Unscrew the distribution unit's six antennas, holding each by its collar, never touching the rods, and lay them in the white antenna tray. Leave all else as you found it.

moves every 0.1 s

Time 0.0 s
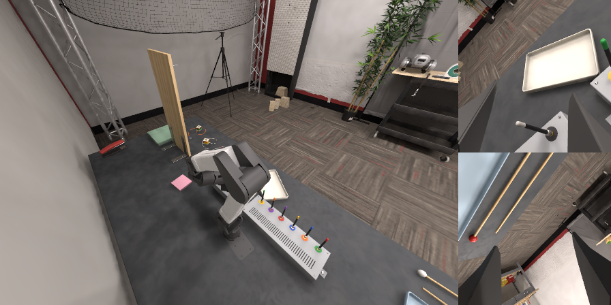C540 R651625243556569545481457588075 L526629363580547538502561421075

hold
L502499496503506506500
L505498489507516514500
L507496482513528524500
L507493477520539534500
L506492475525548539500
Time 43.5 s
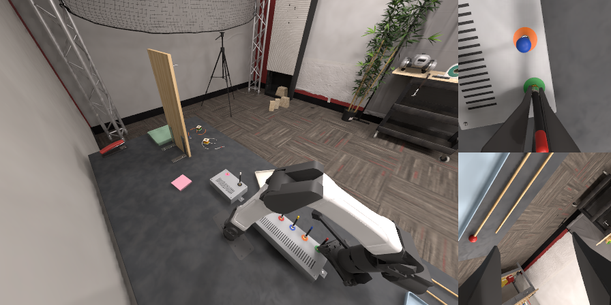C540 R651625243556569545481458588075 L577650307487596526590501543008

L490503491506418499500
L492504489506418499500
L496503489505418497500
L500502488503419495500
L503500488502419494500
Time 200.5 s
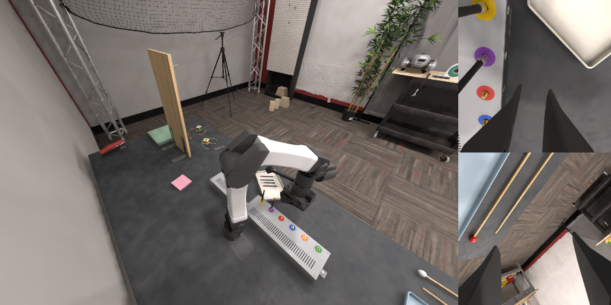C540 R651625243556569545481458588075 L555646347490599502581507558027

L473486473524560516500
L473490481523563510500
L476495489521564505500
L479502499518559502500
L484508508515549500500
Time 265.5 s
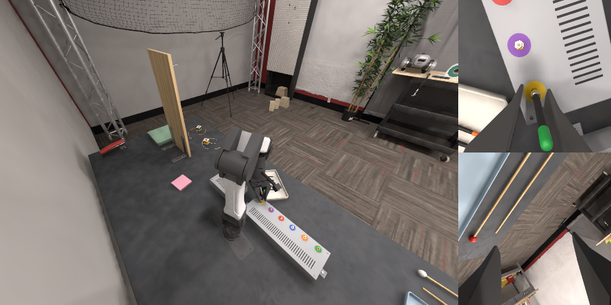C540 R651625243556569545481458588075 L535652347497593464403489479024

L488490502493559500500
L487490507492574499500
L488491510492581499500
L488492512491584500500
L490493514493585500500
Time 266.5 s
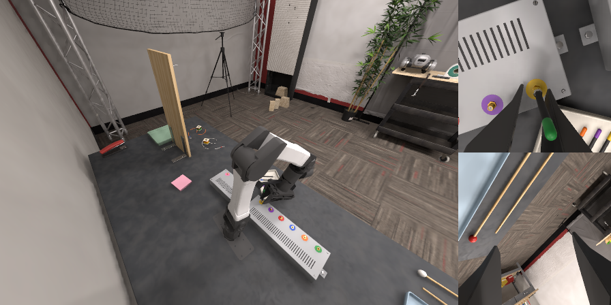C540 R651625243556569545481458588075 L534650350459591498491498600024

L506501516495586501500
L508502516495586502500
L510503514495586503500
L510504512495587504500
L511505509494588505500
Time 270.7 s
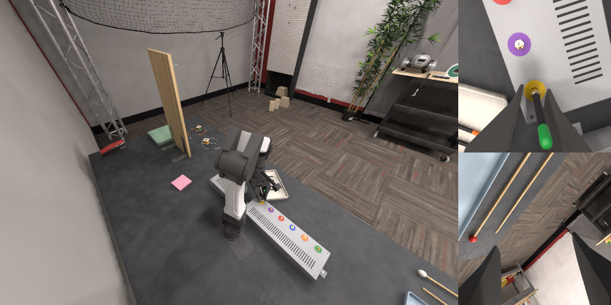C540 R651625243556569545481458588075 L535652347497593465403489478024

L490493499495537501500
L487490502493558501500
L487489507492574500500
L488490511492581499500
L489491513491584499500
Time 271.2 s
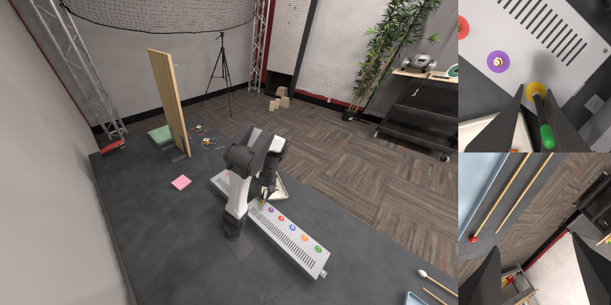C540 R651625243556569545481458588075 L535650348476592468409491541024

L490493514492585499500
L492496516494585499500
L496498517495586499500
L500499518495586499500
L502500518495586500500
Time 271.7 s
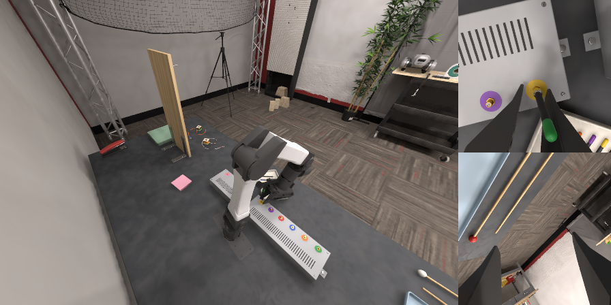C540 R651625243556569545481458588075 L534650350458591494482498598024

L504501517495586500500
L507501517495586501500
L509502515495586502500
L510503513495586503500
L511504511495587504500
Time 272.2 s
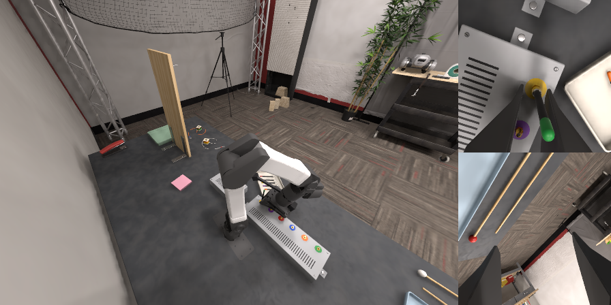C540 R651625243556569545481458588075 L534651352468592524569505572024

L511505508493588505500
L511506505492587506500
L508508501492575505500
L505509498492559503500
L500508498495537503500
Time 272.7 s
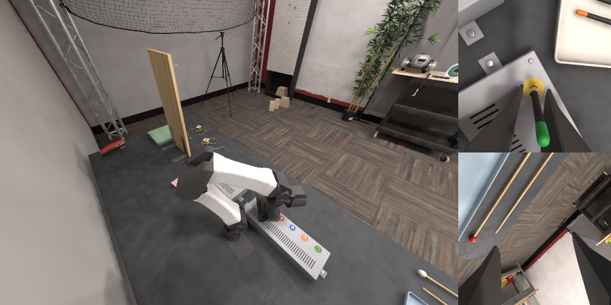C540 R651625243556569545481458588075 L534653352491594533600508503024

L497506498497518502476
L497506498498507502500
hold
L498505498
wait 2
L498498501503483498500
L498492502507463495500
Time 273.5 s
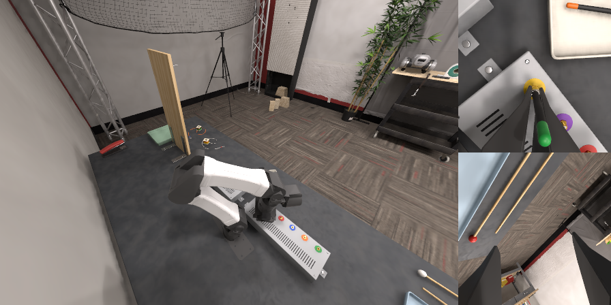C540 R651625243556569545481458588075 L534653352495594533599509489008

L494492498508441496500
L491493494508424497500
L489493491508416498500
L489494489508414499500
L489494486507413500500
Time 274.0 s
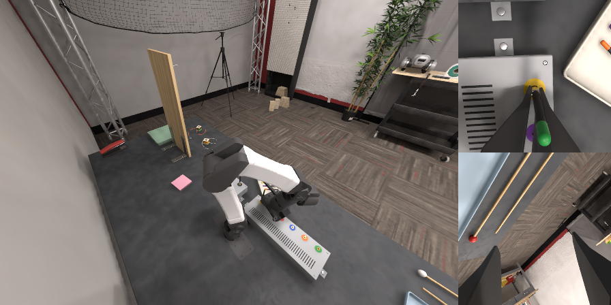C540 R651625243556569545481458588075 L535651352474592529583506556008

L491494484507414501500
L492494483506414503500
L495495482506414503500
L498496482506413504500
L502497483505413504500
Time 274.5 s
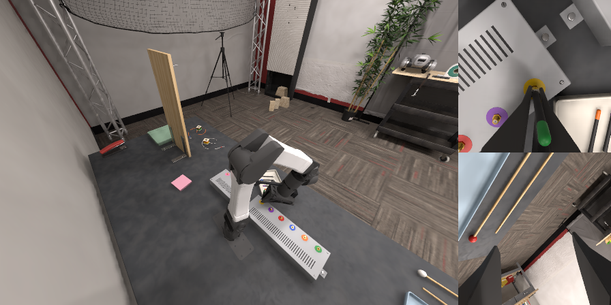C540 R651625243556569545481458588075 L534650351459591505512500599008

L504498483505413504500
L505498483505413503500
L508501485505413502500
L511502488505413502500
L513503490504413502500
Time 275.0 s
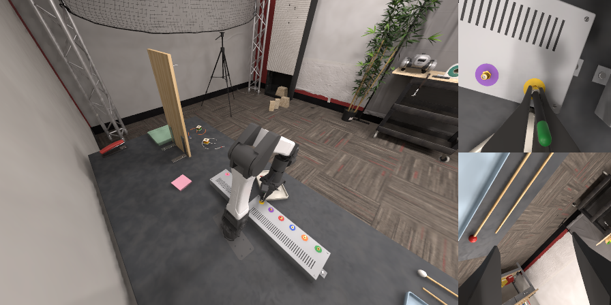C540 R651625243556569545481458588075 L534651349470592475426494566008

L514504492504414502500
L513504493504425501500
L510504494503441501500
L506502495501463500500
L503501495499481499516
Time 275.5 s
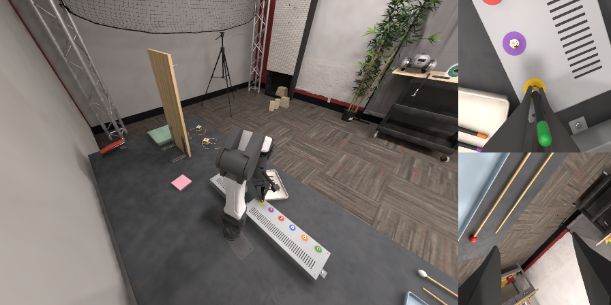C540 R651625243556569545481458588075 L535652348496594466402489483008

L502500495498492499500
hold
hold
L501499497499501499500
L496496497497517500500
L490492498495537501500
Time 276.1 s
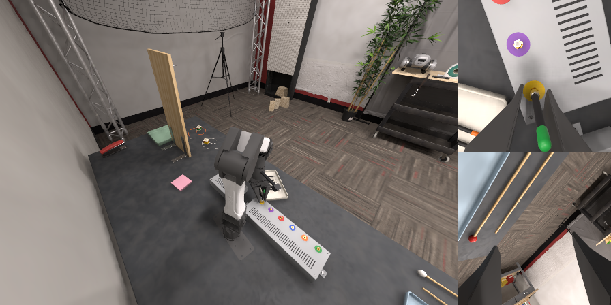C540 R651625243556569545481458588075 L535652347497593464403489478024

L488490501493558501500
L487490507492574500500
L488491511492581499500
L489491513491584499500
L490493514492585499500
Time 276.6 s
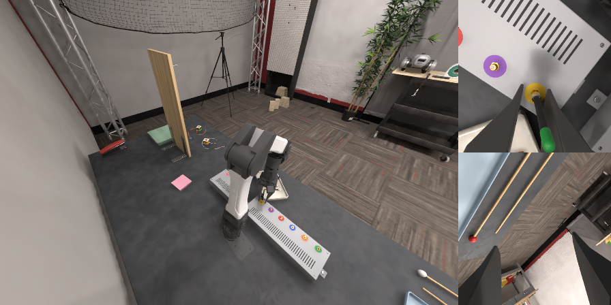C540 R651625243556569545481458588075 L534650348473591470414491550024

L492495516494586499500
L496497517495586499500
L500498519495586499500
L502499519495586500500
L503499518495586500500
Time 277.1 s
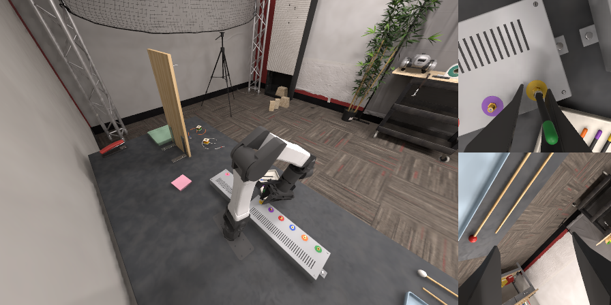C540 R651625243556569545481458588075 L534650350458591498491498600024

L506500517495586501500
L508501516495586502500
L510502514495587503500
L511504512495587504500
L512505508494589505500
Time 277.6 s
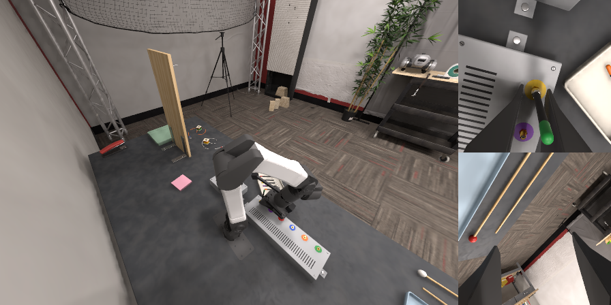C540 R651625243556569545481458588075 L534651352471592527576505565024

L511507504492587506500
L508508500492576505500
L505509498492559504500
L501507498495537503500
L498506498497518503476
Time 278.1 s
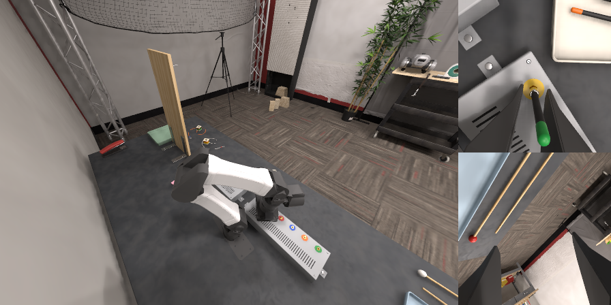C540 R651625243556569545481458588075 L534652352495594533599508493024

L497505499498507502500
hold
hold
hold
hold
L498497501503482498500
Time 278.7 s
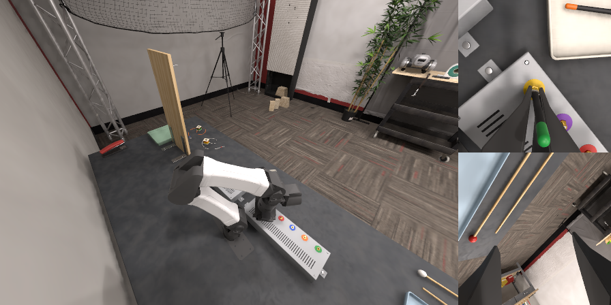C540 R651625243556569545481458588075 L534653352495594533599510487008

L498491502507463495500
L494491498508441496500
L491493494508423497500
L490493491508416497500
L489494488508413499500
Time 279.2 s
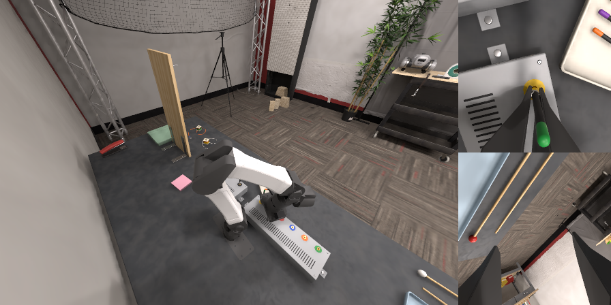C540 R651625243556569545481458588075 L535651352478592532592508539008

L489494486507413500500
L490494484507413502500
L493495483506414503500
L495495482506414503500
L500496482506414504500
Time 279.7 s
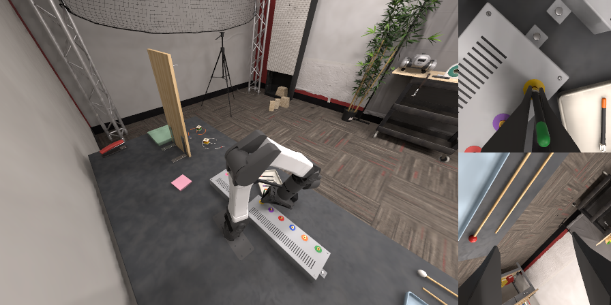C540 R651625243556569545481458588075 L534650351459591507521501598008

L503497483506414504500
L505498482505414504500
L506499483505413503500
L509501485506413502500
L512502488505413502500
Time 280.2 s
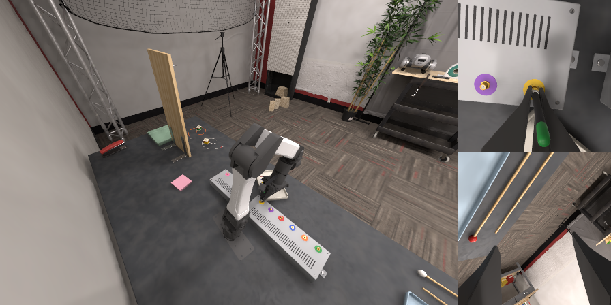C540 R651625243556569545481458588075 L534650349466592480439495579008

L514503490505413502500
L515503493505414502500
L513504494504425501500
L510503496503440500500
L507502496501462500500
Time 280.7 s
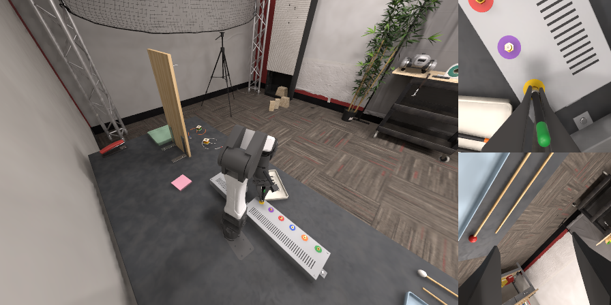C540 R651625243556569545481458588075 L535652348491593465401490498008

L503500496500481499516
L503500496499492499500
hold
hold
L501499497499502499500
L496495498497518500500
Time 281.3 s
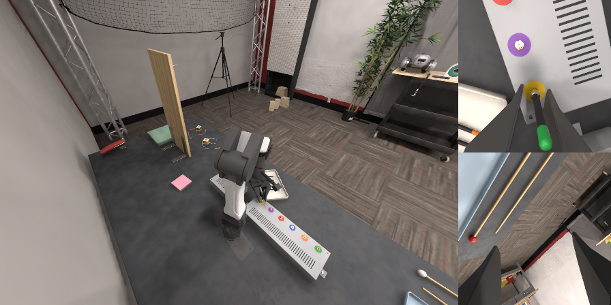C540 R651625243556569545481458588075 L535652347498593464403489478024

L490492499495537501500
L488490502493559501500
L487490508493574500500
L488491511492582499500
L488493513491584499500
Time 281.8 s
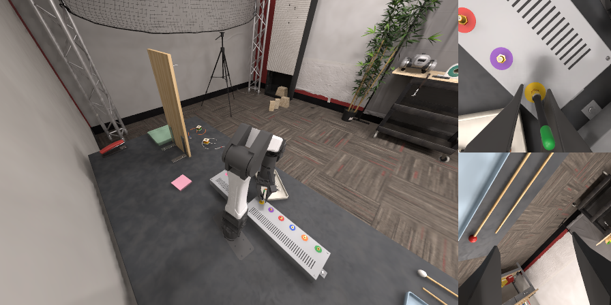C540 R651625243556569545481458588075 L535650348479592466406490532024

L489494514492585499500
L492496516494586499500
L496497518495586499500
L501498519495586499500
L503499519495586499500
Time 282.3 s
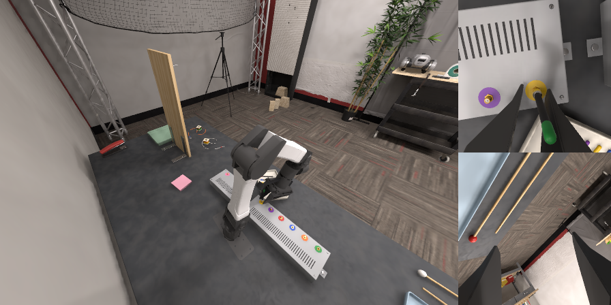C540 R651625243556569545481458588075 L534650350459591491472497596024

L504500518495586500500
L506501517495587501500
L509502515495587502500
L510503513495588503500
L511503511495588504500
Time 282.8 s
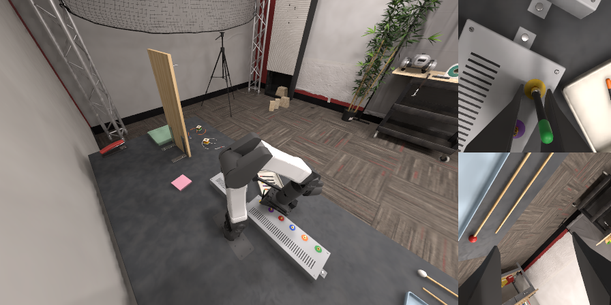C540 R651625243556569545481458588075 L534650352464591519555504584024

L511505508494589505500
L511507504493587506500
L508509500492575505500
L505509497492559504500
L501507498495537503500
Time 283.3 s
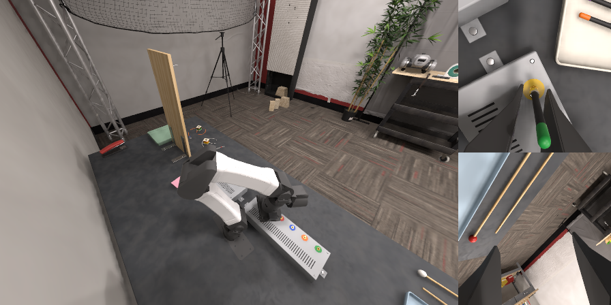C540 R651625243556569545481458588075 L534653352492594533600508501024

L498505498497518502476
L496505499
L496505498498502502500
L498505498
hold
hold
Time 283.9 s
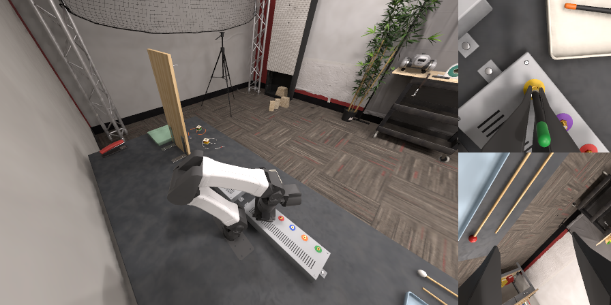C540 R651625243556569545481458588075 L534653352495594533599509487008

L499497501503482498500
L498491502507463495500
L495492498508440496500
L491493494508423496500
L490494490508415497500
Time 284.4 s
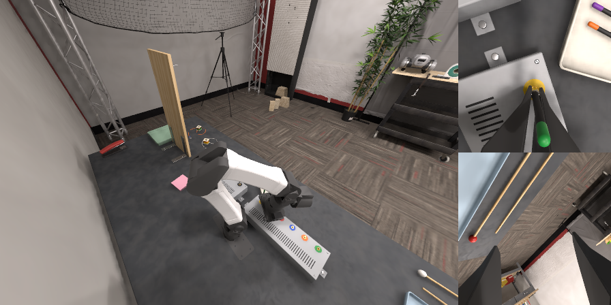C540 R651625243556569545481458588075 L535651352481592533595508530008

L490495487508413498500
L490495485507413500500
L492495483506413501500
L493495482506413502500
L497496481506413502500
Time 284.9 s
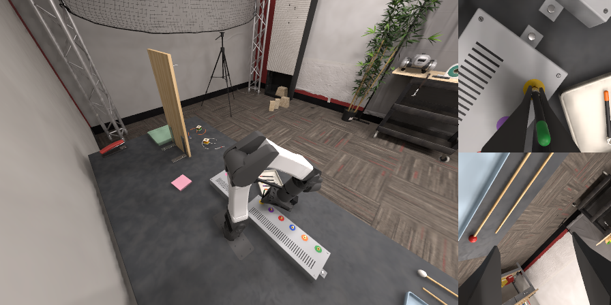C540 R651625243556569545481458588075 L534650351460591511531502595008

L500496482506413503500
L504497482506413504500
L506498483505413503500
L509500484506412501500
L511501486506412501500
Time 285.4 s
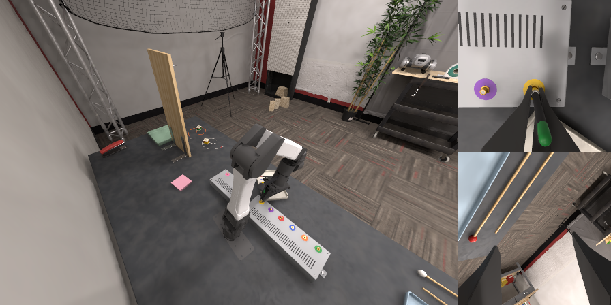C540 R651625243556569545481458588075 L534650349465592480440494579008

L513502488505412501500
L515503490505412501500
L516503493505414501500
L514503494504425501500
L511503496503440500500
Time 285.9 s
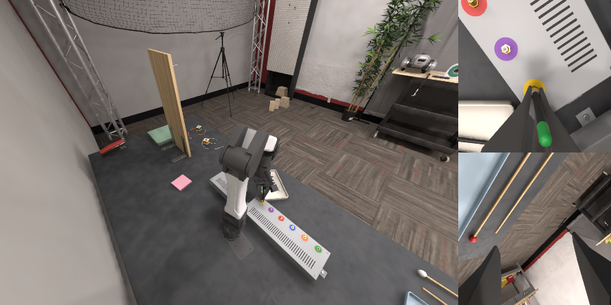C540 R651625243556569545481458588075 L535652348491593465401489498008

L507502496501462499500
L504500495500480499516
hold
L503499496499497498500
hold
L501499497500502499500
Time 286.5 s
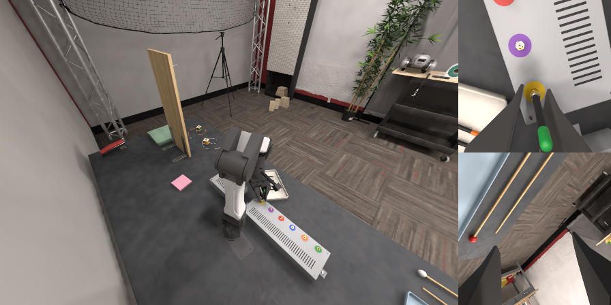C540 R651625243556569545481458588075 L536652347498593464403489476024

L496496498498517500500
L490492499496536501500
L487490502494557500500
L486490508493572500500
L487491511492580499500
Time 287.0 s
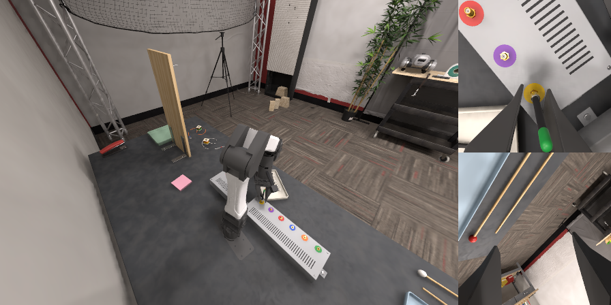C540 R651625243556569545481458588075 L535650347483592465403490520024

L488492513491583500500
L490494514492584500500
L492496516494584499500
L495498516495584498500
L499498518495584499500
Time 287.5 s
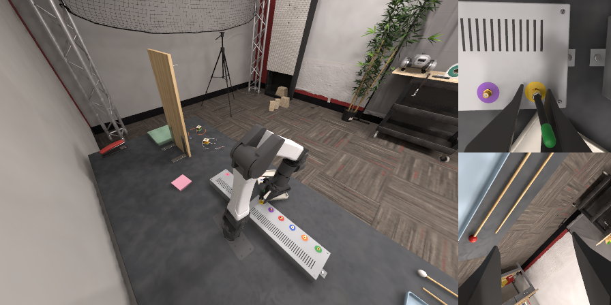C540 R651625243556569545481458588075 L534649349460591486459496591024

L501498518495583503500
L502496518496583507500
L506497519498583511500
L509498519501584512500
L511499517503583512500
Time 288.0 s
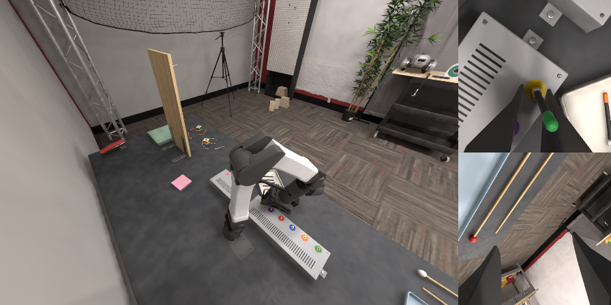C540 R651625243556569545481458588075 L534650352457587522549502587024

L513499516506583511500
L515499513507583510500
L516499510509582510500
L515500507508571507500
L511501504507557505500
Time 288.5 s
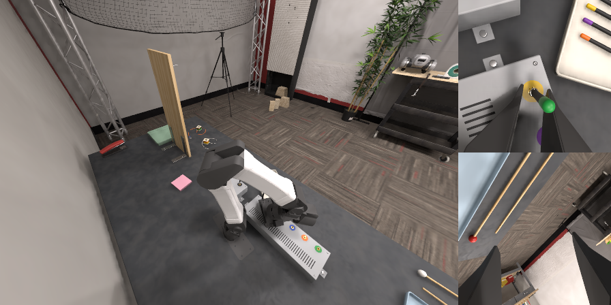C540 R651625243556569545481458588075 L535651353485583554598507516024

L506500503506536502500
L501499502504518502500
L498499502503507502500
hold
hold
L495499502503501502476
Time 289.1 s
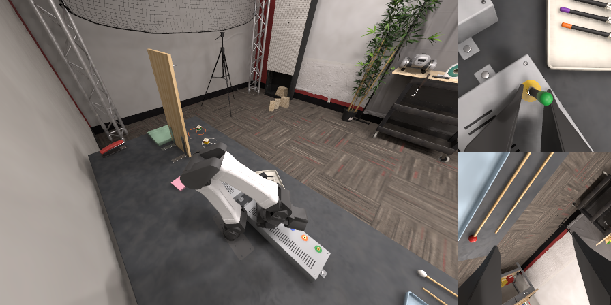C540 R651625243556569545481458588075 L536651353498582557600506495024

hold
hold
L498499502
L496499501502490499500
L493498498502471496500
L489496495503450496500
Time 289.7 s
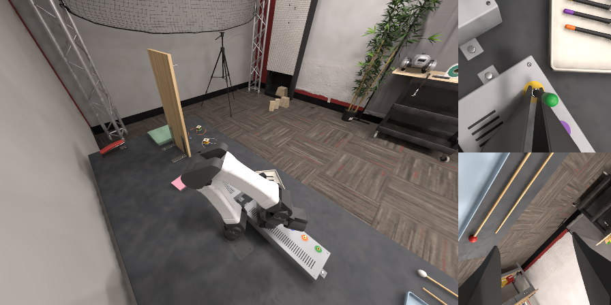C540 R651625243556569545481458588075 L536651353495581559600507499008

L484494492505431497500
L481489488506418499500
L478483484506413502500
L479480483505418504500
L483480485503431504500
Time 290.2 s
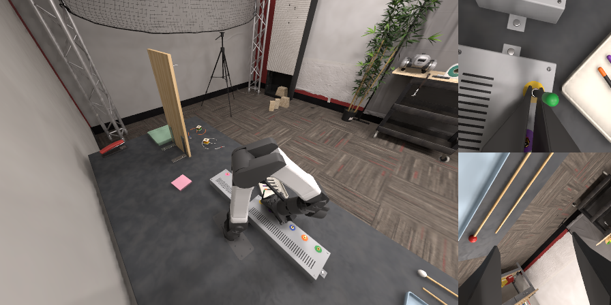C540 R651625243556569545481458588075 L537650353460580545576502565008

L488481488501451505500
L492488494500472504500
L498495497499487503500
hold
L502500499499498500500
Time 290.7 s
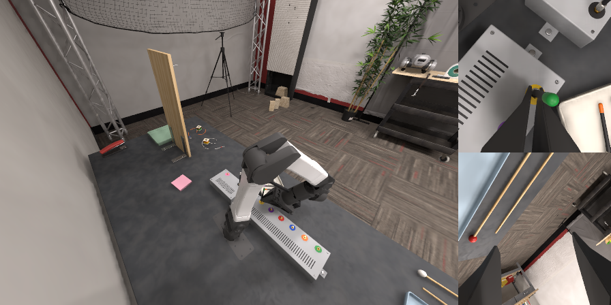C540 R651625243556569545481458588075 L534646352441578522538502593008

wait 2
L500497497495500492500
L501494496490500483500
L516495500485497467500
L535497507482493452500
L550505515482488445500
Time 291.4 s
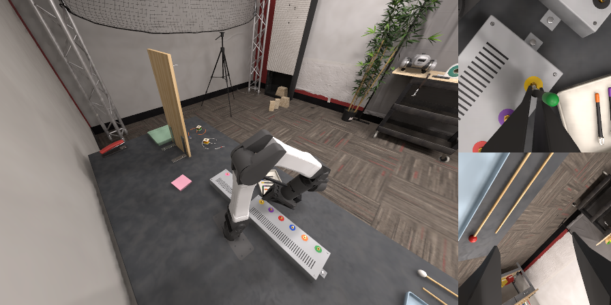C540 R651625243556569545481458588075 L535644351457589513534502594008

L563513521483485442500
L572519526485482443500
L575522528488481445500
L572525530490483449500
L565529528492486456500
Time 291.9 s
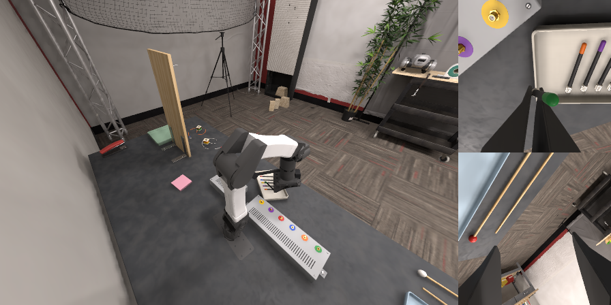C540 R651625243556569545481458588075 L552650360512599495510504599008

L548531522495490467500
L533530516497494479500
L519525508498497489500
L508519501498498496500
L503512498
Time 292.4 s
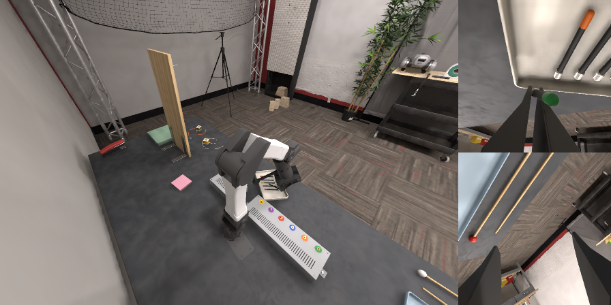C540 R651625243556569545481458588075 L562659366536593493503506600008

hold
hold
hold
L504514497498500499500
L506521497499500498500
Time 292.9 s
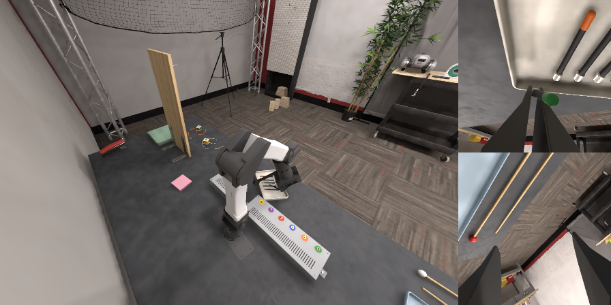C540 R651625243556569545481458588075 L562660366537593494503505600008

L505525496
L503525496498500499500
L503518495498500500500
L503512496498500500510
L503508496498500499509
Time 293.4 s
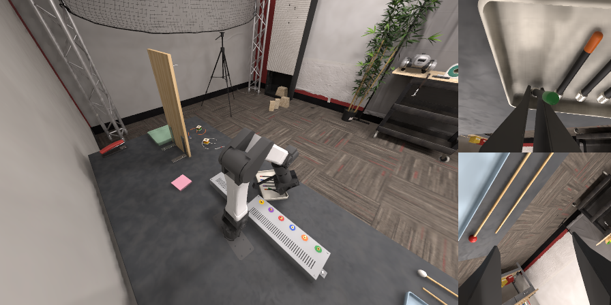C540 R651625243556569545481458588075 L562665365536593493503506600010

hold
L501507495498500500500
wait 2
L502492495498500499500
L501478495
L494463494499499502500
L487446493499496505540
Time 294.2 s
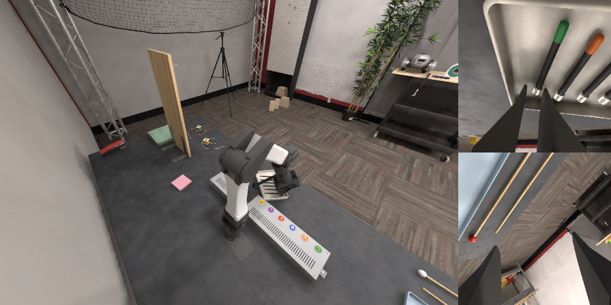C540 R651625243556569545481458588075 L561664365535593492503507600017

L478430491502487508540
L469424486503477511540
L467430483502474511532
L472441484502476508500
L482458489501483505500
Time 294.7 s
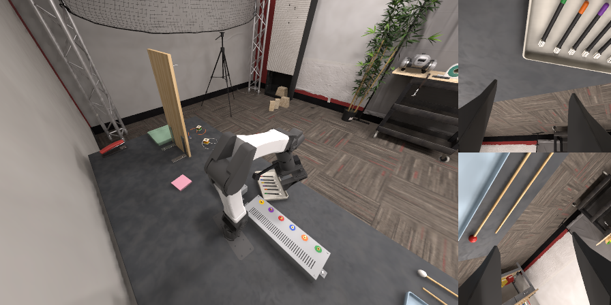C540 R651625243556569545481458588075 L558643364534594502489502599075

L491473494502490502500
L496484497501495501500
hold
hold
L501491500502499499500
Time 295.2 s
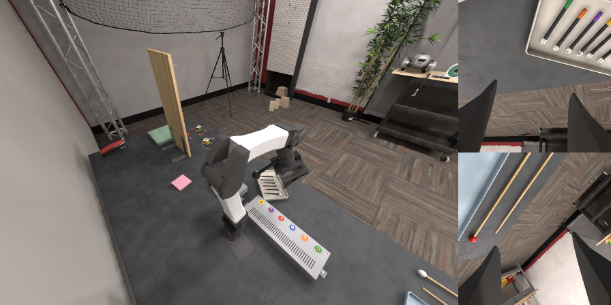C540 R651625243556569545481458588075 L555636362531595505479502598075

hold
hold
hold
hold
hold
